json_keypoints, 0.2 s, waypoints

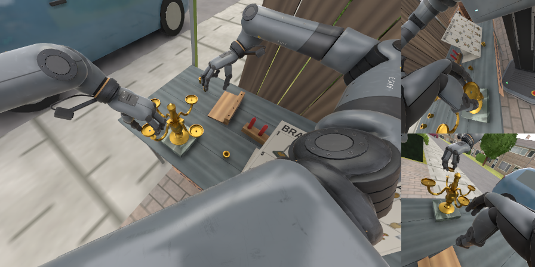R 512 -264 208, -20 23 -95, 23 96 19, 67, tips 17 5 124, 27 88 125, 6 89 125, -13 40 67. L 390 35 231, 0 -2 -100, 50 87 -2, 44, tips 16 -12 124, 26 -72 125, 6 -73 125, -14 -42 56. Base. Head -23 59. Camera 112 -26 591, 47 -20 -86, -39 -92 0
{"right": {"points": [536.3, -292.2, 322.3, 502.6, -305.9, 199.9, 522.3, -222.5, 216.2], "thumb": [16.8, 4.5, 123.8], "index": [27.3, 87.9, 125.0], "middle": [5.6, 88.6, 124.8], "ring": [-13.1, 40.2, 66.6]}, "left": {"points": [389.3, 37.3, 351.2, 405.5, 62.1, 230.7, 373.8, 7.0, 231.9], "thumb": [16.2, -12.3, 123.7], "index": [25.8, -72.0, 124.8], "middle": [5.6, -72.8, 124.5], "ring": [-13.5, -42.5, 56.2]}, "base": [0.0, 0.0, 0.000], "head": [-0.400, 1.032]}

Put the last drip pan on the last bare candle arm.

{"right": {"points": [536.3, -292.5, 322.2, 502.7, -306.2, 199.8, 522.3, -222.9, 216.1], "thumb": [16.8, 4.6, 123.8], "index": [27.2, 88.1, 125.0], "middle": [5.6, 88.1, 124.8], "ring": [-13.1, 40.2, 66.7]}, "left": {"points": [389.3, 39.4, 336.1, 401.4, 56.8, 215.5, 377.0, 14.4, 216.8], "thumb": [16.9, -24.3, 122.6], "index": [24.9, -65.7, 123.8], "middle": [5.6, -66.2, 122.7], "ring": [-13.3, -41.7, 56.9]}}
